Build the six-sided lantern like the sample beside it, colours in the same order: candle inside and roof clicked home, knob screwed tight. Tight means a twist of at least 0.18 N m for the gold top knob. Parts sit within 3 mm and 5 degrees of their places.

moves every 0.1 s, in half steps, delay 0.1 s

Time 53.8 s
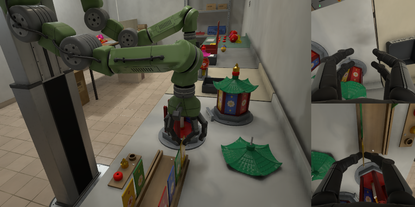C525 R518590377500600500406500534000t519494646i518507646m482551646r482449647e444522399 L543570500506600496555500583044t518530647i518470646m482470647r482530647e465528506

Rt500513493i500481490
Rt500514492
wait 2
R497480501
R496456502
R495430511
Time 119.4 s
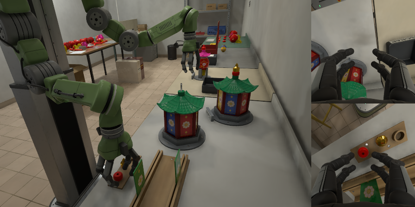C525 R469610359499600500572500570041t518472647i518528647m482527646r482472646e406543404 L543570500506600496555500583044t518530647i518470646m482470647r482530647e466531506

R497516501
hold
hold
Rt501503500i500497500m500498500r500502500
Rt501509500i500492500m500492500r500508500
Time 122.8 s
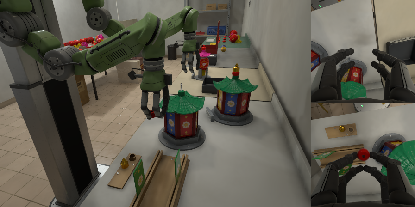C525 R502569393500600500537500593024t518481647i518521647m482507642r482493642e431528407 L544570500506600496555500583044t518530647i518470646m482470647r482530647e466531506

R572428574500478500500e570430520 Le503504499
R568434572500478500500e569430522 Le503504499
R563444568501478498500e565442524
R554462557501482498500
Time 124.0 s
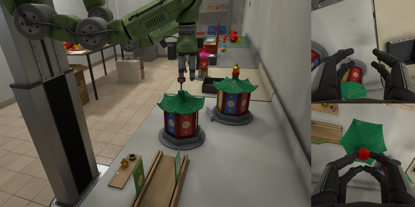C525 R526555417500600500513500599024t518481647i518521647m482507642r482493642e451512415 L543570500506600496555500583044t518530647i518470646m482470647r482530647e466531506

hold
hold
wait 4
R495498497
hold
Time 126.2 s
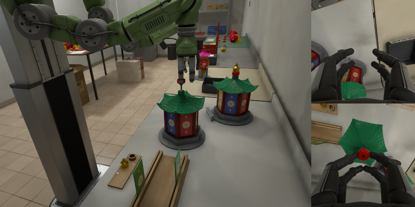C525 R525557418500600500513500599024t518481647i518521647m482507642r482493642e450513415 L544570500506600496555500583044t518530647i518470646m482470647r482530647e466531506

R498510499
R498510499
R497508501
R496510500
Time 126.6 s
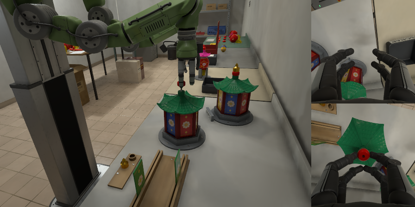C525 R526559418500600500513500599024t518481647i518521647m482507642r482493642e450514415 L544570500506600496555500583044t518530647i518470646m482470647r482530647e466531506

R497510498
R497510498
R497508498
R497510498
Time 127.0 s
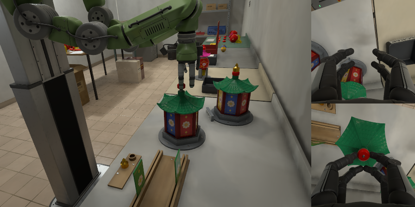C525 R526561418500600500513500599024t518481647i518521647m482507642r482493642e450515415 L544570500506600496555500583044t518530647i518470646m482470647r482530647e466531506

R498510499
R497506501
hold
hold
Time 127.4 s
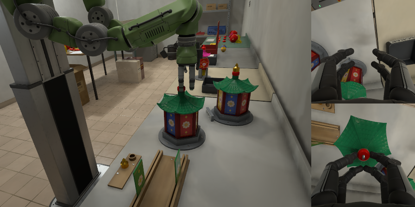C525 R526563418500600500513500599024t518481647i518521647m482507642r482493642e449516415 L544570500506600496555500583044t518530647i518470646m482470647r482530647e466531506

hold
Rt500506498i500491497r500501499
Rt500500501i500499500m500499500r500501500
Rt500499500i500501500m500501500r500499500
Rt500499499i500502500m500502500r500498500
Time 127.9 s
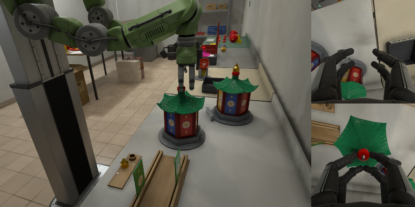C525 R526563418500600500513500599028t518479647i518523647m482508643r482492643e449516415 L544570500506600496555500583044t518530647i518470646m482470647r482530647e466531506

Rt500498499i500502500m500503500r500497500
Rt500497499i500502499m500504500r500497500
Rt500494500i500506500m500512502r500488502
Ri500504500m500514503r500486503
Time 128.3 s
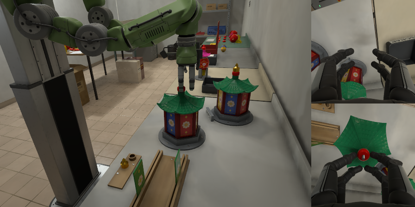C525 R526563418500600500513500599033t518476646i518525646m482512643r482488643e449516415 L544570500506600496555500583044t518530647i518470646m482470647r482530647e466531506

Rt500497500i500501500m500513503r500487503
R497496498t500500501i500498500r500492502
R497478498t500501500i500498500m500504501
R495458497m500502501r500498501
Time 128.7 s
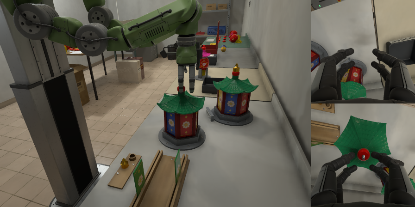C525 R525562418500600500513500599037t518474647i518526647m482525646r482476646e450516415 L544570500506600496555500583044t518530647i518470646m482470647r482530647e466531506

R488448493500510500500
R476454482500520500500
R452472463500528500500
R433496446500534500500
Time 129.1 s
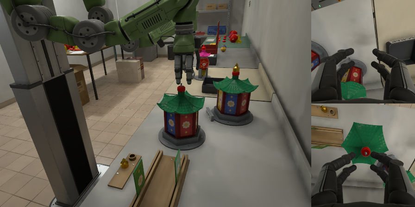C525 R519553412501600499529500596036t518474646i518526647m482526647r482474647e446514414 L544571501506600496555500583044t518530647i518470646m482470647r482530647e466531506

R424524438502538501500
R424548438502540501500
R424566438499544502500
R421574438499546502500
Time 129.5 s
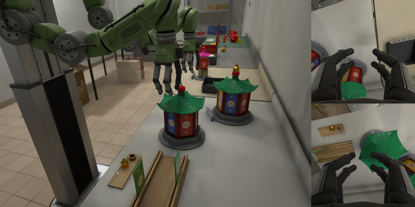C525 R503564399501600500557500582036t518474646i518526647m482526647r482474647e431524409 L543570500506600496555500583044t518530647i518470646m482470647r482530647e466531506

R419578437499546502500
R421580438499546502500
R421582438500548500500
R422582439500548500500
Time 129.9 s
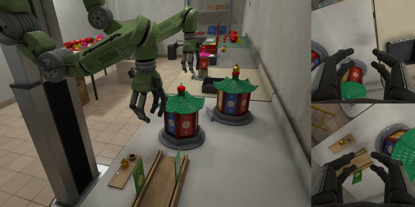C525 R488579387501600500579500561036t518474646i518526647m482526647r482474647e416536407 L544570500506600496555500583044t518530647i518470646m482470647r482530647e466531506

R425580439500546500500
R428578442499544502500
R437570451499540502500
R449558461500532500500
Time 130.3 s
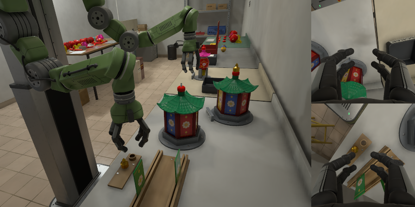C525 R473596374500600500595500532036t518474646i518526647m482526647r482474647e404541408 L543570500506600496555500583044t518530647i518470646m482470647r482530647e466531506

R468542475498520499500
R485528490498510499500
R495516497
R498508499
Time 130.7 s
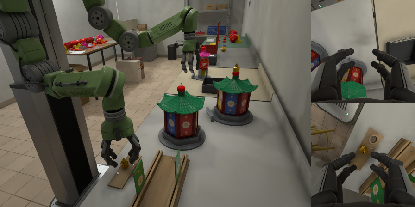C525 R469603371501600500597499522036t518474646i518526647m482526647r482474647e401543409 L543570500506600496555500583044t518530647i518470646m482470647r482530647e466531506

R497504501499500502500
R497502501
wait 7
R499500502
hold
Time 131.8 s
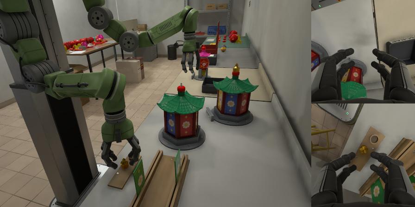C525 R469604371500600500597500522036t518474646i518526647m482526647r482474647e402543409 L543570500506600496555500583044t518530647i518470646m482470647r482530647e466531506

hold
hold
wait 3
R500516500
R502532501
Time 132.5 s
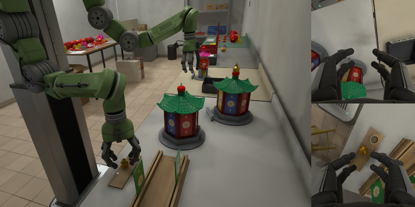C525 R469605371500600500597500522036t518474646i518526647m482526647r482474647e402543409 L543570500506600496555500583044t518530647i518470646m482470647r482530647e466531506

R501536503501500498500
R499528502
R497516501
hold
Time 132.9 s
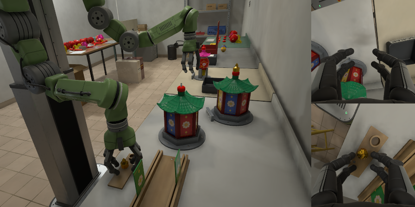C525 R469611371500600500597500522036t518474646i518526647m482526647r482474647e402543409 L544570500506600496555500583044t518530647i518470646m482470647r482530647e466531506

hold
hold
Rt500505500i500494500m500495500r500506500
Rt500511500i500489500m500489500r500511500
Rt500503499i500495499m500495499r500505499
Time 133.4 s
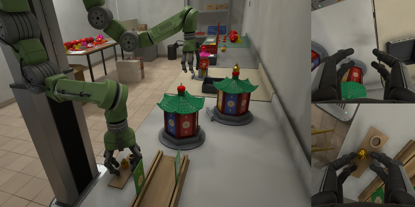C525 R469611371500600500597500522023t518481647i518520647m482520647r482481647e402544409 L543570500506600496555500583044t518530647i518470646m482470647r482530647e466531506

Rt500501500i500499500m500499500r500501500
Ri500499500m500497500r500503500
Rt500505499i500493498m500494499r500506499
Rt500510497i500485495m500486495r500514495
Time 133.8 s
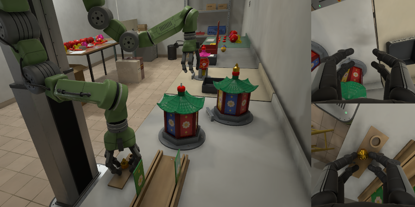C525 R469611371500600500597500522022t518481646i518519646m482516646r482485646e402544409 L543570500506600496555500583044t518530647i518470646m482470647r482530647e466531506

Rt500515495i500479492m500482492r500518492
Ri500481492
Rt500515494i500480492r500509496
R498496499500496500500m500492497r500508497
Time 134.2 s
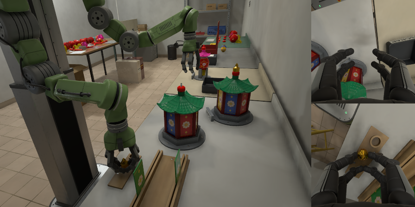C525 R469611371500600500597500522020t518482646i518518646m482506642r482494642e402544409 L544570500506600496555500583044t518530647i518470646m482470647r482530647e466531506

R502482501500478500500
R504466505500456500500
R510460514500440500500
R517462518500430500500
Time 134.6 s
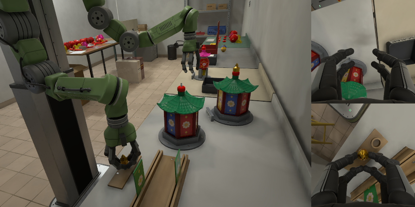C525 R471606372500600500587500549020t518482646i518518646m482506642r482494642e402543409 L543570500506600496555500583044t518530647i518470646m482470647r482530647e466531506

R522464521500426500500
R521466523500426500500
R521466523500426500500
R522466521502426501500
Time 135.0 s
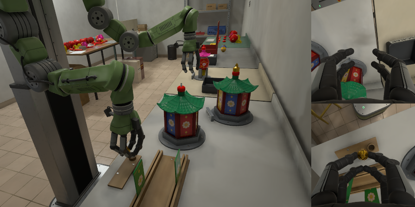C525 R476598377500600500549500587020t518482646i518518646m482506642r482494642e405541409 L544570500506600496555500583044t518530647i518470646m482470647r482530647e466531506

R522464521502426501500
R522464521500426500500
R521466523500426500500
R521466523500426500500
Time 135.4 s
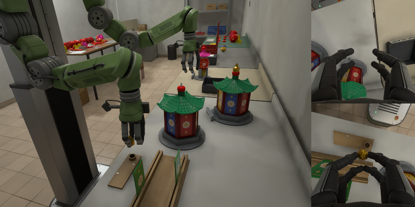C525 R481590383500600500489500599020t518482646i518518646m482506642r482494642e409539408 L544570500506600496555500583044t518530647i518470646m482470647r482530647e466531506

R522466521501426498500
R522464521501426498500
R521464523502426501500
R521466523500426500500
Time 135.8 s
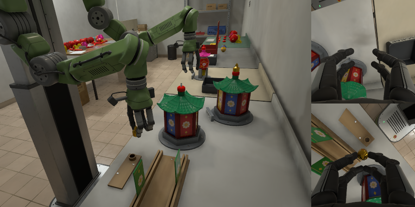C525 R487582387500600500438500579020t518482646i518518646m482506642r482494642e413535408 L543570500506600496555500583044t518530647i518470646m482470647r482530647e466531506

R522466521500426500500
R522466521500426500500
R522466521501426498500
R521468523501426498500
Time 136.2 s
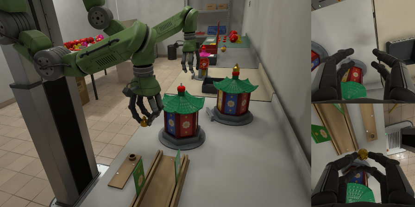C525 R492576392500600500406500534020t518482646i518518646m482506642r482494642e418531408 L544570500506600496555500583044t518530647i518470646m482470647r482530647e466531506

R521466523500426500500
R523466524500426500500
R524466522500424500500
R524468522500426500500
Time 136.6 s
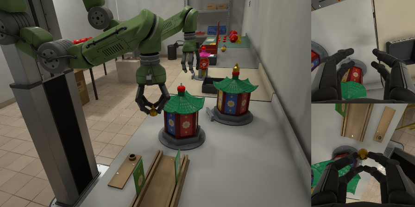C525 R497569397499600500402499479020t518482646i518518646m482506642r482494642e423525409 L544570500506600496555500583044t518530647i518470646m482470647r482530647e466531506

R523468524501426498500
R523468524501426498500
R523468524500426500500
R523468524500426500500
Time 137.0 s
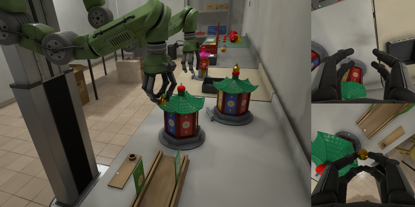C525 R502563402500600500423499436020t518482646i518518646m482506642r482494642e427518410 L544570500506600496555500583044t518530647i518470646m482470647r482530647e466531506

R524470525501426498500
R526470523501426498500
R524472525500426500500
R524470525500426500500
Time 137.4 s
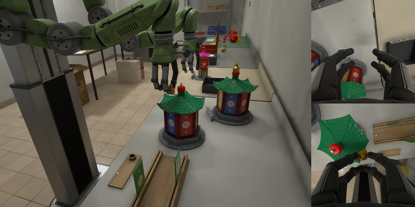C525 R509556408499600499475499403020t518482646i518518646m482506642r482494642e433512411 L544570500506600496555500583044t518530647i518470646m482470647r482530647e466531506

R524472525501426498500
R526474526501426498500
R528480527500426500500e528456508 Le503502499
R526488526500430500500
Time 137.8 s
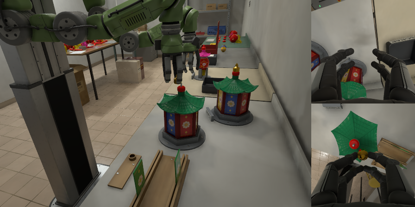C525 R515551414500600499529500404020t518482646i518518646m482506642r482494642e438504413 L544570500506600496555500583044t518530647i518470646m482470647r482530647e466532506

R517502518501448498500
R508514510501468498500
R502514504501486498500
R500508500
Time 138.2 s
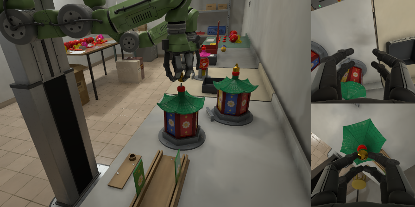C525 R517554416500600500548500413020t518482646i518518646m482506642r482494642e440502414 L544570501506600496555500583044t518530647i518470646m482470647r482530647e466532506

hold
R496502500500500500500
hold
hold
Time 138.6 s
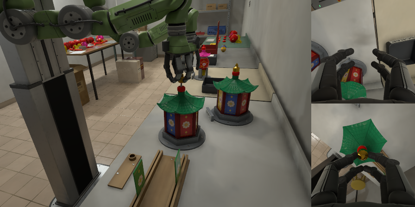C525 R517554416500600500549500413020t518482646i518518646m482506642r482494642e440502415 L544570500506600496555500583044t518530647i518470646m482470647r482530647e466532506

R498498499
hold
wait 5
R495498497
hold
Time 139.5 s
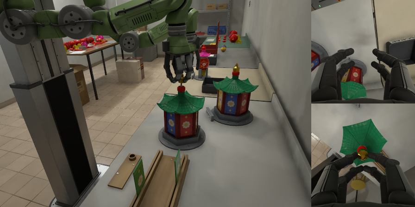C525 R517554416500600500549500413020t518482646i518518646m482506642r482494642e440502414 L544570500506600496555500583044t518530647i518470646m482470647r482530647e466532506

hold
R497498501
hold
hold
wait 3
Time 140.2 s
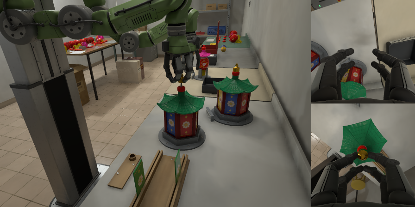C525 R517554416500600500549500413020t518482646i518518646m482506642r482494642e440502414 L544570500506600496555500583044t518530647i518470646m482470647r482530647e466532506

R496500502
R496502502
R496506500
R497508498
R497508498
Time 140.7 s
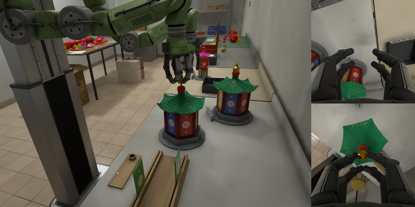C525 R517556416500600500549500413020t518482646i518518646m482506642r482494642e440503415 L544570500506600496555500583044t518530647i518470646m482470647r482530647e466532506

R498508499
R498510499
R497506501
R496502500
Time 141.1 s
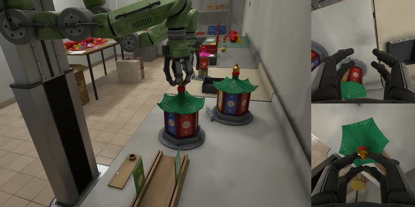C525 R517558416500600500549500413020t518482646i518518646m482506642r482494642e440504415 L544570500506600496555500583044t518530647i518470646m482470647r482530647e466532506

hold
hold
R496500507500546500500i500482493m500493497r500507497
R494502513500592500500
R495502516500610500500t500513495i500483494m500494498r500506498
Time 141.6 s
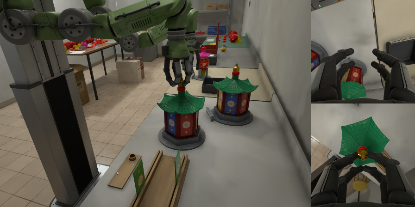C525 R517558417500600500528500404020t518482646i518518646m482506642r482494642e440506415 L544570500506600496555500583044t518530647i518470646m482470647r482530647e466532506

R499502516500612500500
R502502515499612502500
R505502515500612500500m500495497r500505497
R509502513500612500500
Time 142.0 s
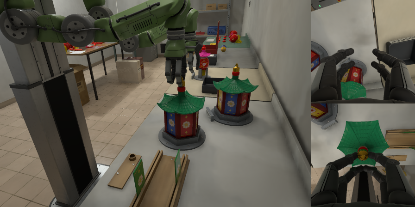C525 R517558421500600500439500420020t518482646i518518646m482506643r482494643e442510417 L544570501506600496555500583044t518530647i518470646m482470647r482530647e466532506

R511502509502612501500
R511502505502612501500
R512502503500612500500
R514502500500612500500
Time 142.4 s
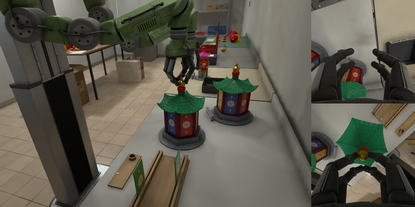C525 R521558423500600500400500491020t518482646i518518646m482506642r482494642e445512417 L544570501506600496555500583044t518530647i518470646m482470647r482530647e466532506

R514502497500612500500
R513502491500612500500
R509502489500612500500
R509502486500612500500
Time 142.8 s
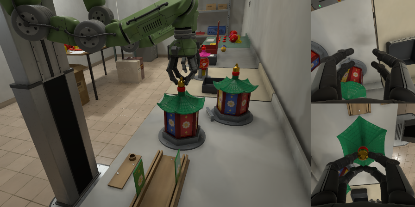C525 R524558422500600500426500567020t518482646i518518646m482506642r482494642e449514417 L544570500506600496555500583044t518530647i518470646m482470647r482530647e466532506

R505502484500612500500
R502502482501612498500
R499502483501612498500
R495502482500612500500
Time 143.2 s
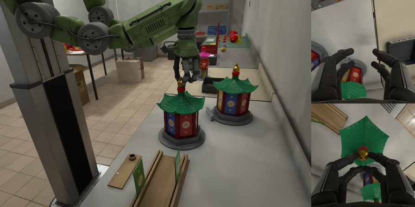C525 R526558419500600500500500600020t518482646i518518646m482506642r482494642e451517416 L544570500506600496555500583044t518530647i518470646m482470647r482530647e466532506

R492502483500612500500
R489502484500612500500
R486502484500612500500
R483502489500612500500
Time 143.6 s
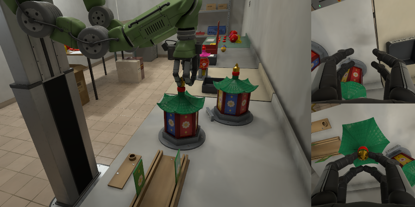C525 R524558415500600500574500568020t518482646i518518646m482506642r482494642e450519414 L543570500506600496555500583044t518530647i518470646m482470647r482530647e466532506

R482502491500612500500
R480502494500612500500e486506496 Le503500499
R479502499500612500500e482496498 Le503502499
R480502502500612500500
